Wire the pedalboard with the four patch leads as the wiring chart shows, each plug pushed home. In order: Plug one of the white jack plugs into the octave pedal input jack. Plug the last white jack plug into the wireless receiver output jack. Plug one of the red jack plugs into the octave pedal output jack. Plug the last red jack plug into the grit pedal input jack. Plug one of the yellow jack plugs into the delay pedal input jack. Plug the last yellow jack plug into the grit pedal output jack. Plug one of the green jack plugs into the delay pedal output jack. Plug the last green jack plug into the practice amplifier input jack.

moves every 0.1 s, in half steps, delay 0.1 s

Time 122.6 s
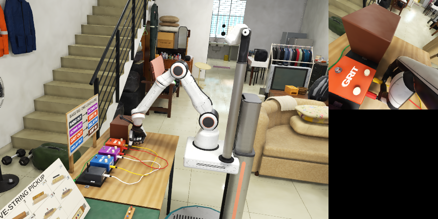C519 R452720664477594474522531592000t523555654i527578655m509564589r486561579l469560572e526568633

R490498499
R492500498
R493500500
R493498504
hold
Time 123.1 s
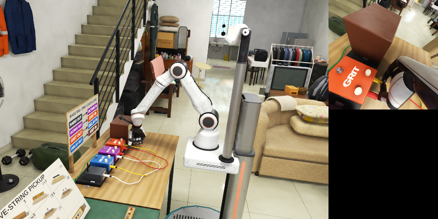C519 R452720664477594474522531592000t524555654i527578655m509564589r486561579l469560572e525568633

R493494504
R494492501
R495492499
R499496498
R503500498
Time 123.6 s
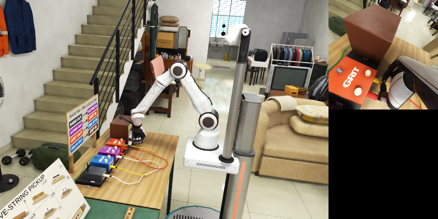C519 R452720664477594474522531592000t524555654i527578656m509564589r486561579l469560572e526568633

R506500499
R506500499
R503500501
R498500501i502484491
Rt502512494i502489494m500499504r500499502l501499502
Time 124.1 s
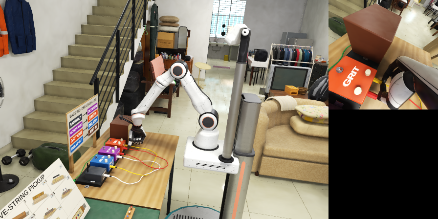C519 R452720664477594474521531593000t524555654i527578655m509564589r486561579l469560572e526568634

Rt500502498i498498498m500497510r500499506l501497507
R497496499t499496500i496504500m500499509r500495510l501498507
Rt499494500i498507501m500498511r500497510l500498505
Rt500495501i498506502m500500508l500499502
Ri498503501r500500503l500500502
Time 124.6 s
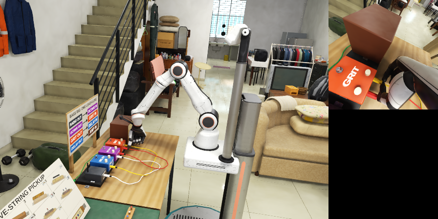C519 R452720664477594474521531593000t525551654i527582656m509562600r486556590l469557580e526568633

R504498500t500500501i499500500r500500502l500500502
Rt500501500l500500502
Rt500498500i500502500l501500502
R500494500t500493500i499507500l501500502
R502486499501500502500t500493500
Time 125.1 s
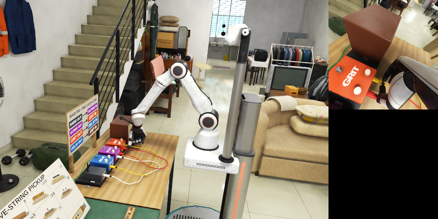C519 R452720664477594474521531593003t524549655i525585657m509562605r486557593l469556583e526568633

R508470498500500504500l500499501
R515454493501498506500
R517436478502496508500
R514426461502490511500
R504430441502480508500
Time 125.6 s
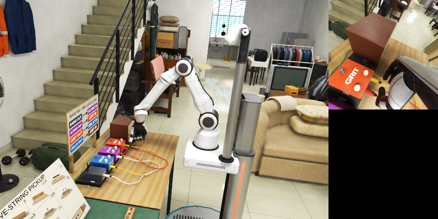C519 R454710662473593475519531593014t524542655i524592657m509562605r486557594l469556584e535562631

R495446426505468501500
R484458419506462499500
R478468417506462499500
R473474416506462499500
R472478414504462500500
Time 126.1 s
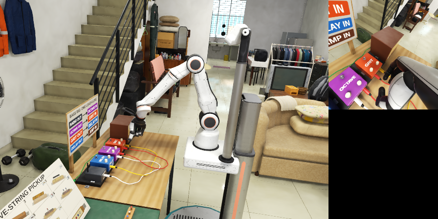C519 R452696642477594473491525596014t524542655i524592657m509562605r486557594l469556584e548556623

R469478414504462500500
R469480414506462499500
R465482411506462499500
R465484411506462499500
R463484408507462500500
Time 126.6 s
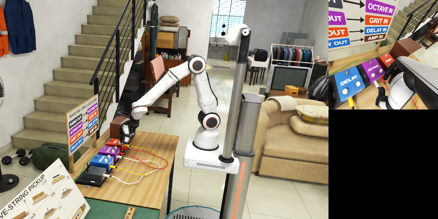C519 R443691618488596474458519589014t524542655i524592657m509562605r486557594l469556584e547556617

R461486409507462500500
R458486404507462500500
R456486405508464502500
R455486403509464504500
R453486400508464505500
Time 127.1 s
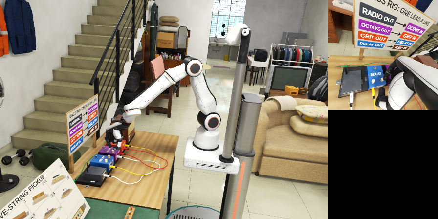C519 R432687593497598481430512570014t524542655i524592657m509562605r486557594l469556584e541559610

R450488402508466505500
R447490406509468506500
R445492409509470506500
R443492413509472506500
R443496425507476508500
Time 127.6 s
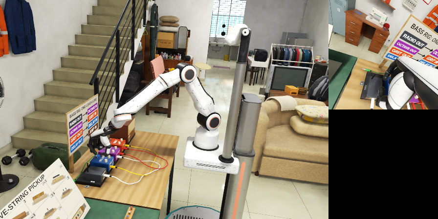C519 R417685566499600491411503545014t524542655i524592657m509562605r486557594l469556584e531567599

R441502433507478508500
R439512450507482508500
R438524463507486508500
R440546485509488504500
R444566504513488502500
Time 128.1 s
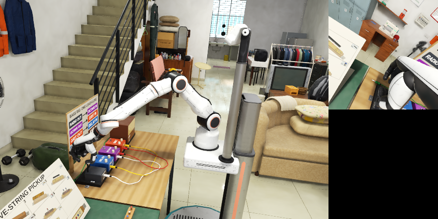C519 R401688549496600499404497526014t524542655i524592657m509562605r486557594l469556584e519580590

R456584524515488498500
R470590535516490495500
R481586535511494495500
R490574530508498498500
R496558524505500497500
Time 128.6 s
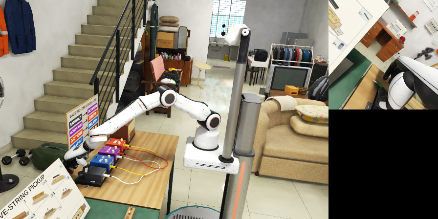C519 R390709555501599513401499516014t524542655i524592657m509562605r486557594l469556584e507598587

R497540518
R500520512
hold
hold
R501498502
